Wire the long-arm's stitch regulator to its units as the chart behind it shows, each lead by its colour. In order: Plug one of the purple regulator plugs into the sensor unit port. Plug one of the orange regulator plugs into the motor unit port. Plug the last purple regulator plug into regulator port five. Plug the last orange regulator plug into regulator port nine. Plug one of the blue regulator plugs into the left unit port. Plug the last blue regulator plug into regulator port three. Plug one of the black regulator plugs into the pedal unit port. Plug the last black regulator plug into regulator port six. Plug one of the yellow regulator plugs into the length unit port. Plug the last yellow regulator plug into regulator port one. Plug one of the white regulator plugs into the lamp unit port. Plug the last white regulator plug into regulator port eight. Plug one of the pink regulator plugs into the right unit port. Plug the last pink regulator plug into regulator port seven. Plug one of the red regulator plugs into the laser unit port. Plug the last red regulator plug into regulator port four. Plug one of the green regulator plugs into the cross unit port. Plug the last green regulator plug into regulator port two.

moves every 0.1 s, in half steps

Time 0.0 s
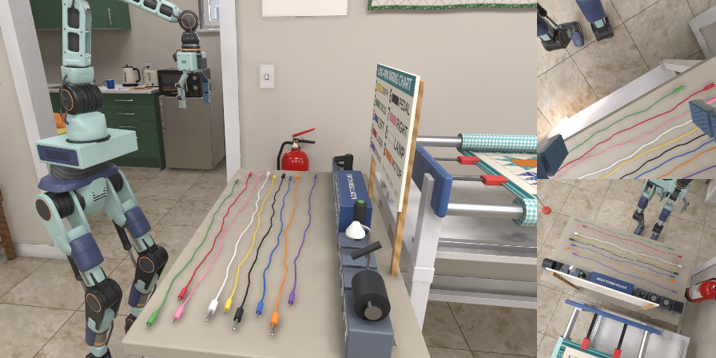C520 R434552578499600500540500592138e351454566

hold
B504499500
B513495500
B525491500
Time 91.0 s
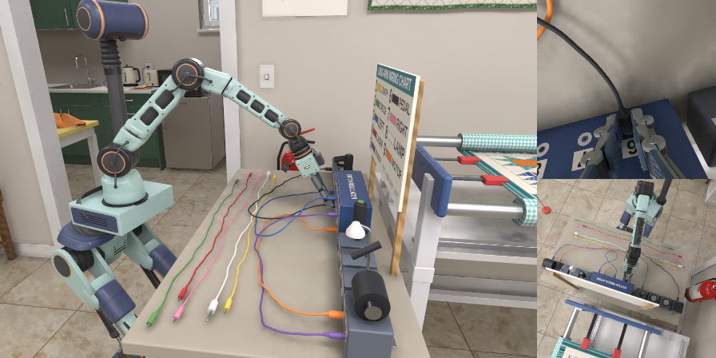C520 R550626529548588493514500599015e440520532

hold
hold
R500498500500500500500
hold
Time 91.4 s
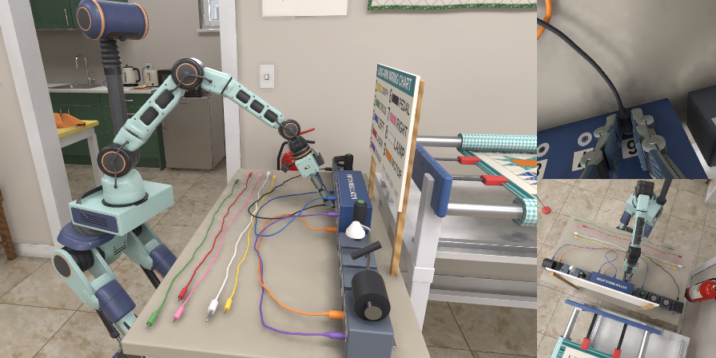C520 R550626529548587493514500599015e440520532

hold
hold
R500500500
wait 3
R500500500500500500510
hold
hold
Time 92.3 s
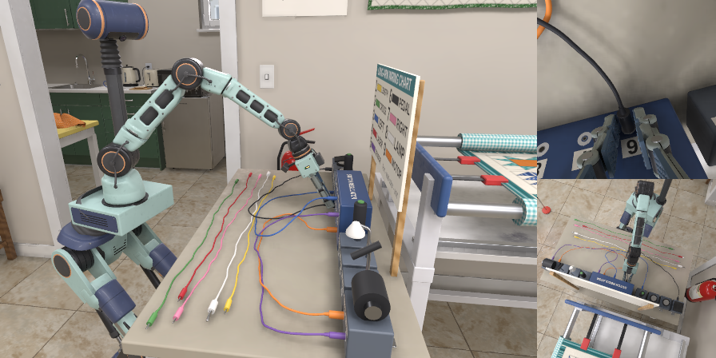C520 R550626529548587493514500599020e440520532

hold
hold
hold
R486470502
R471438506500498500500
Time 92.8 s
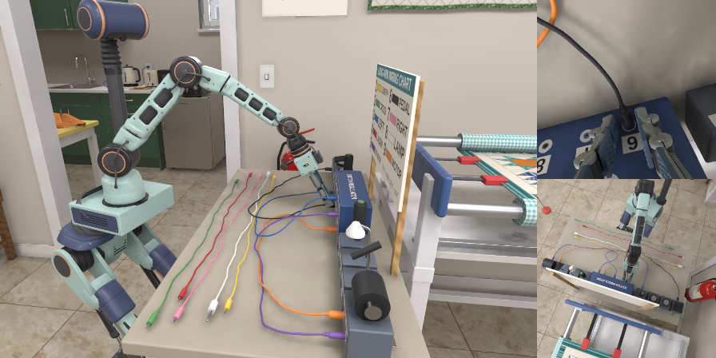C520 R549622529549587493514500599025e439519532

R456406514500496500500
R449404523500490500500
R444428554500470500500
R443466584498452501496
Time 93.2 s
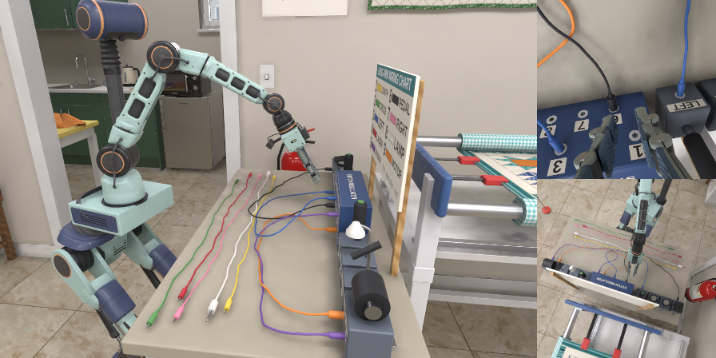C520 R537605538550587501498500600025e424508531

R447494604500444503500
R450506610501442502500
R454514606500442500500
R456518607500442500500
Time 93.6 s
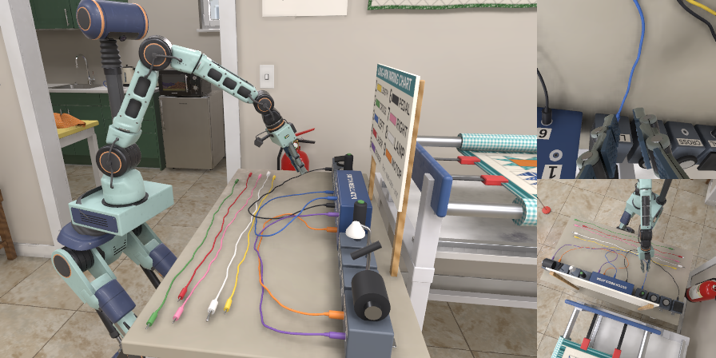C520 R528606558546587519461501592021e419505527

R455520610501442502500
R455522610501442502500
R458522608501442502500
R457522606501444502500
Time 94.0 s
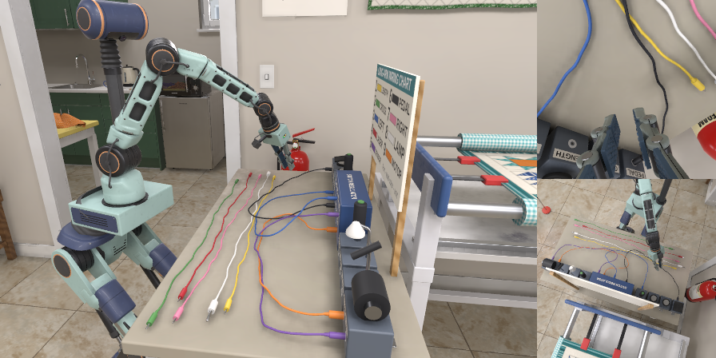C520 R517610584531587538423500563021e423508524

R457524609503442500500
R457524606502444499500
R462524597502448499500
R466524585500454500500
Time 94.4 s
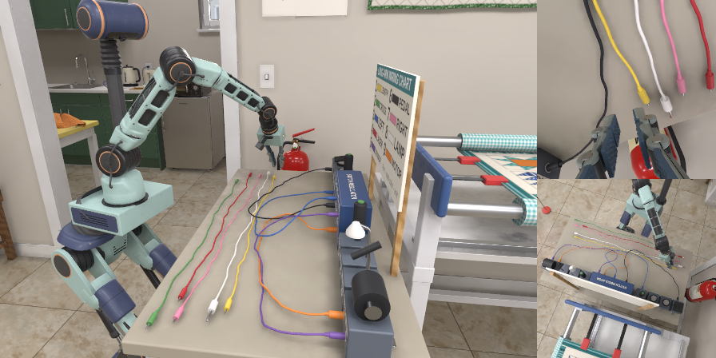C520 R508616606514587548404500527021e434515525

R474522565501464502500
R483520541501478502500
R490512519502490499500
hold
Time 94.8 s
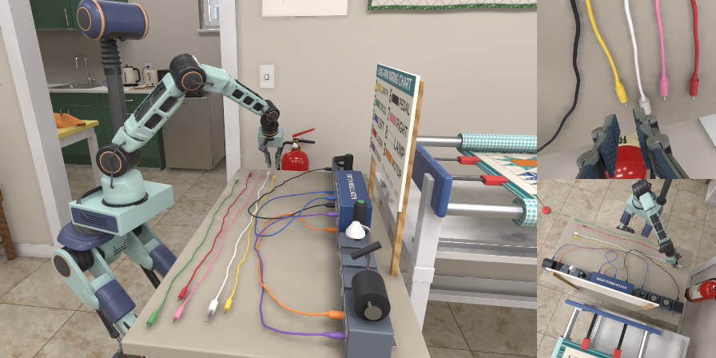C520 R504619614507587549401500513021e440520527

R502500499500500500500
R502500499
hold
R500500500
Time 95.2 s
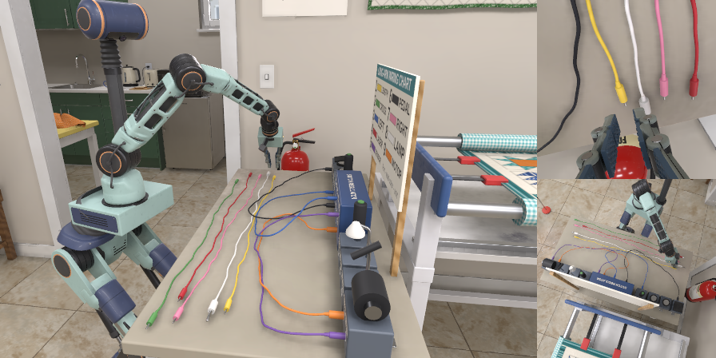C520 R505619614507587549401500513021e440520527

R503512503
R502528506
R501542504
R500550503
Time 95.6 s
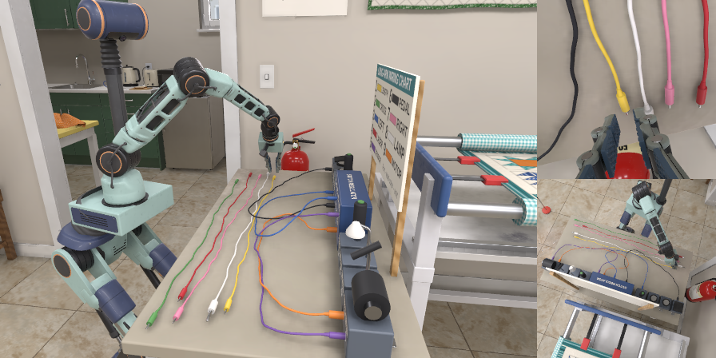C520 R505626615506587549401500513021e443523528

R501542502
R500530500
R500518500
R500514500
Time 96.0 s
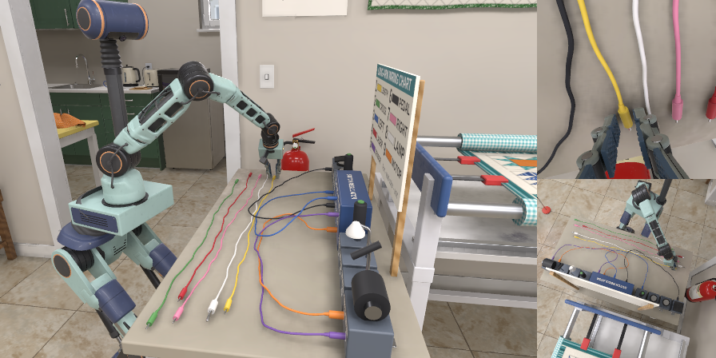C520 R505632615507587549401500513021e445526528

hold
hold
R500500500500500500479
R500500500
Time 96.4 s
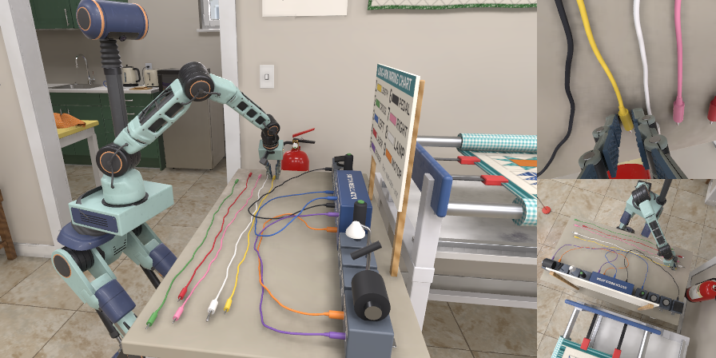C520 R505633615507587549401500513013e446526528

hold
hold
hold
hold
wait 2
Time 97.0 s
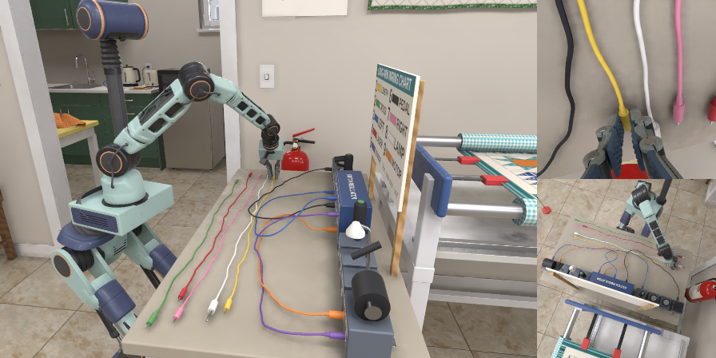C520 R505632615507587549401500513011e446526528

R499474498500504500500
R502448496500512500500
R511442485500528500500
R523456475501542502500
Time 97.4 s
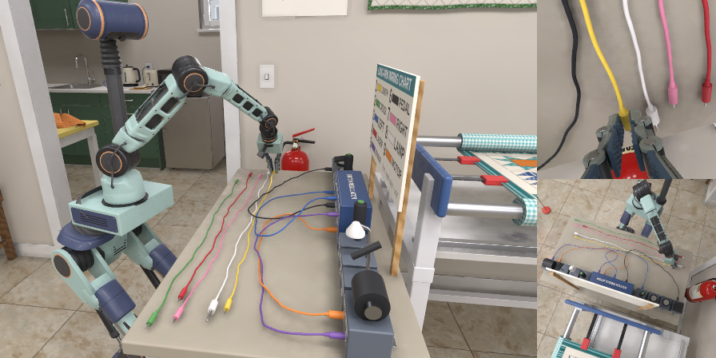C520 R506624614512587548403500524011e440520529

R532468467500550500500
R537480463500552500500
R541488465500554500500
R544492465500552500500
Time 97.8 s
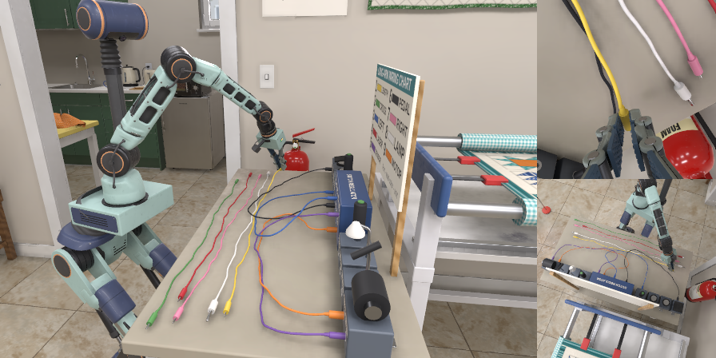C520 R514619606529586541419499559011e432513534

R544494465499552498500
R546494465499554498500
R548496469500554500500
R549500471498552501500
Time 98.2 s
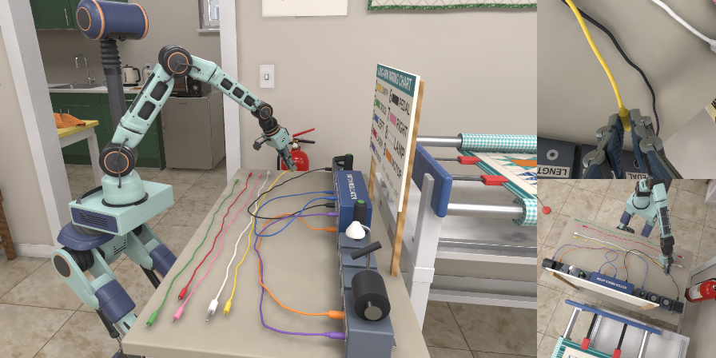C520 R524618599542587527448499585011e427512545

R549502471498552501500
R550504472500552500500
R553508473499554498500
R554512474499552498500
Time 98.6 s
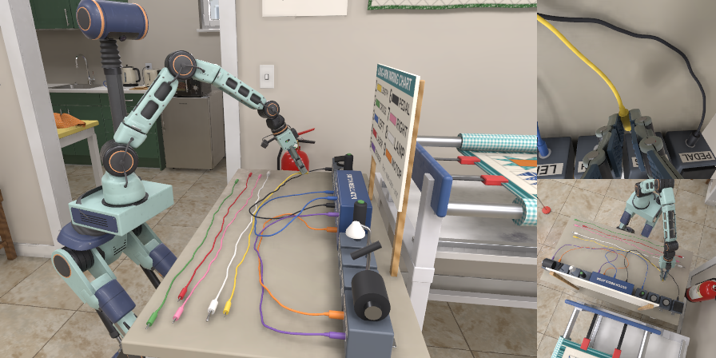C520 R535619592548587508485500599011e429517558

R554518474499546498500
R550526475500538500500
R538532483502524499500
R524532487
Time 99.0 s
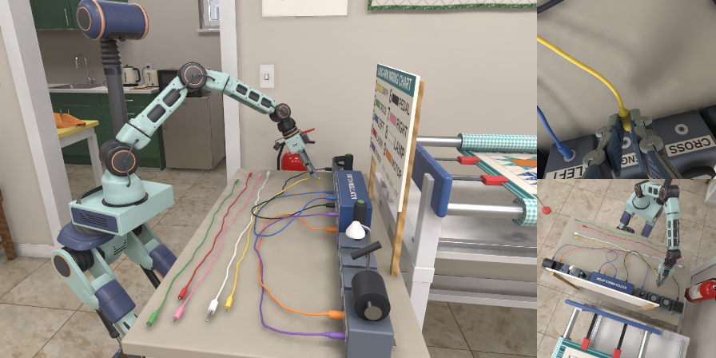C520 R545623588548587494512500599011e435527567

R512518492
R503506497
R498500501
hold
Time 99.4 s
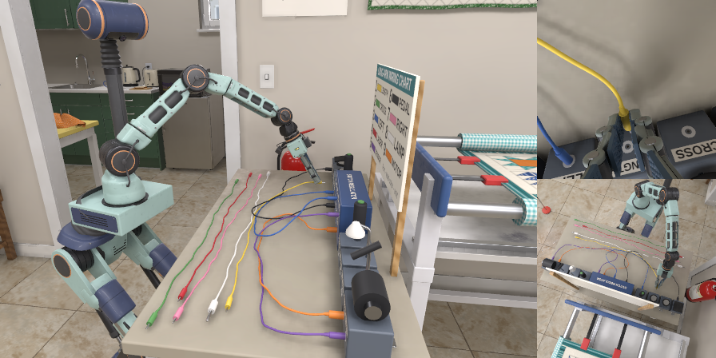C520 R547627587549587494513500599011e436528568

hold
hold
hold
R511498491
R521498482
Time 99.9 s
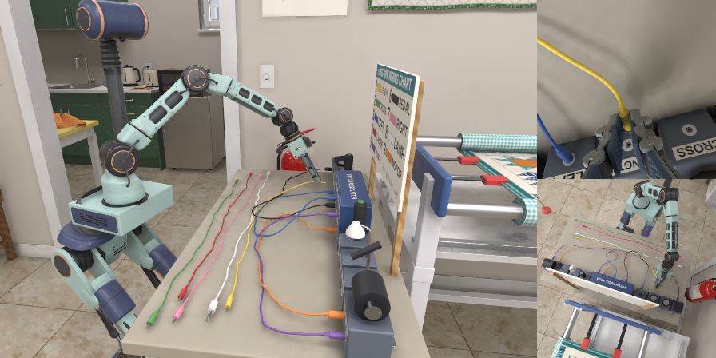C520 R548627585549587494513500599011e437528567

R525498481
R522498486
R520500493
R517500498
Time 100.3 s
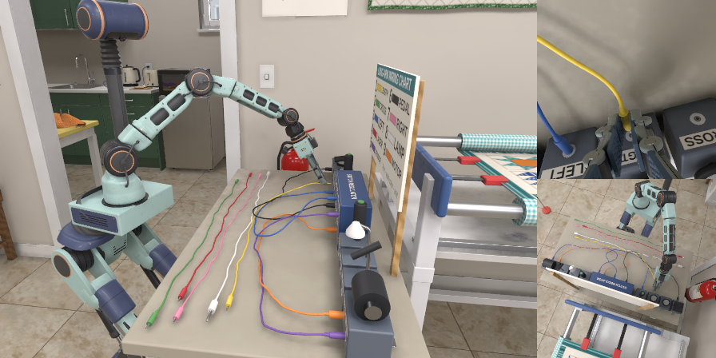C520 R553626583549587494513500599011e440531565

R516500500
R514500498
R517500496499500498500
R523496496
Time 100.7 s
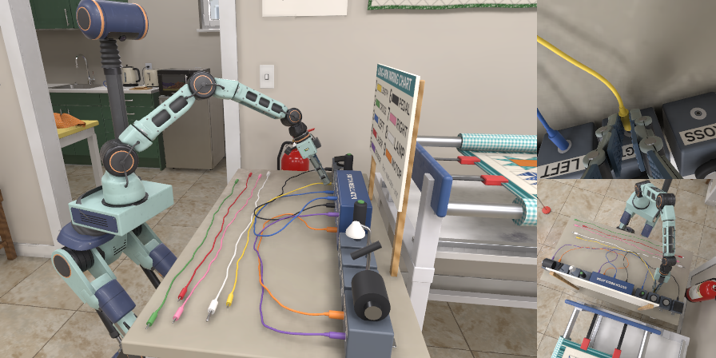C520 R556627583549587493513500599011e443533565

R527496495499500496500
R529496494
R522494494
R522494494
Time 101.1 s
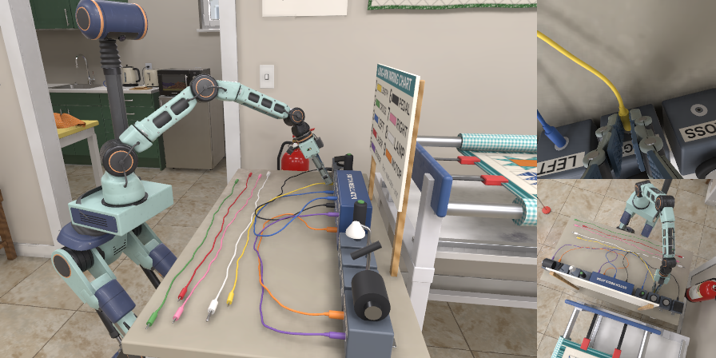C520 R558627582548588493513501599011e445536564

hold
hold
R509496498500500494500
R498498501
R497498500500500497500
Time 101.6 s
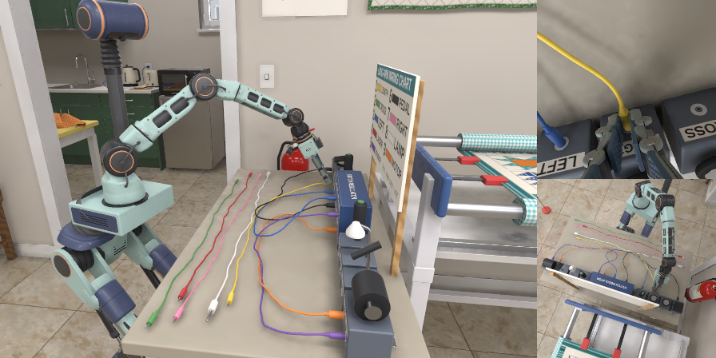C520 R558627582550587493513500599011e444534565

R497498500
hold
hold
R497500500500500500510
hold
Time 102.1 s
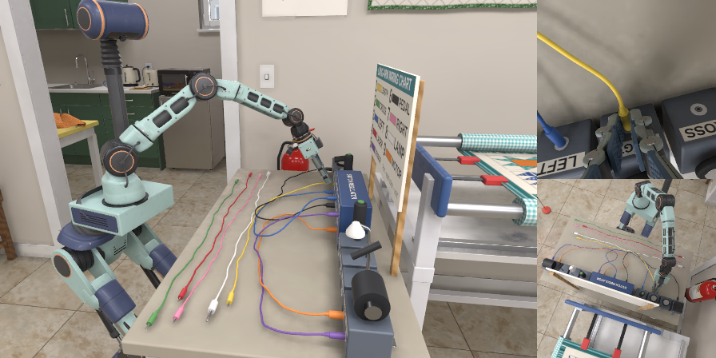C520 R558626582549587494513500599011e443534565

hold
R500500500
hold
hold
R488474495500504500500
